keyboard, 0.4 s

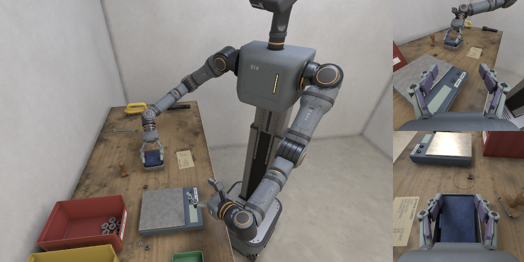R -232 708 737, 15 57 -81, -98 1 -18, 71. L -5 643 507, -57 24 79, 80 -3 59, 90. Camera 766, -2 59 80, 100 3 0

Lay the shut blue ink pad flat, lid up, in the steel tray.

R> f1 s1 x13
